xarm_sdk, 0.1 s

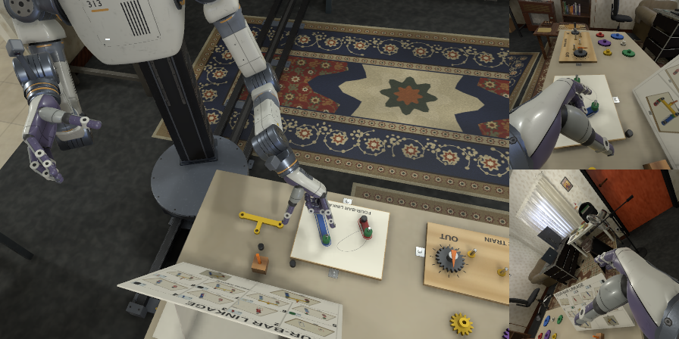R 553 -35 431, 55 81 -21, 82 -57 -7, 96, tips 15 -12 123, 21 106 124, 4 106 125, -13 107 122, -28 104 102. L 591 401 83, 64 -14 -76, -22 -98 0, 72, tips 15 12 123, 15 -106 124, 7 -43 75, -10 -40 66, -22 -39 60. Base. Camera 1022 315 949, -58 -3 -82, 9 99 -10
right.set_servo_cartesian([553.1, -35.1, 431.3, -162.3, -77.1, 37.9])
right.set_gripper_position(850)
right.move_thumb(14.9, -12.0, 123.1)
right.move_index(21.1, 105.6, 124.2)
right.move_middle(3.9, 106.3, 125.3)
right.move_ring(-12.5, 106.7, 121.6)
right.move_little(-28.2, 104.4, 102.2)
left.set_servo_cartesian([591.4, 400.7, 83.1, 179.9, -40.8, -12.6])
left.set_gripper_position(635)
left.move_thumb(15.4, 12.3, 123.0)
left.move_index(15.2, -105.5, 123.7)
left.move_middle(6.7, -43.3, 74.7)
left.move_ring(-9.9, -40.4, 66.2)
left.move_little(-21.6, -39.1, 59.7)
base.move(0.0, 0.0, 0.0)

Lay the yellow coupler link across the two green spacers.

left.set_servo_cartesian([590.1, 398.0, 85.4, 179.9, -39.7, -15.1])
left.set_gripper_position(467)
left.move_thumb(15.4, -3.2, 124.0)
left.move_index(15.2, -94.5, 125.2)
left.move_middle(6.7, -43.2, 74.7)
left.move_little(-21.2, -39.2, 59.1)
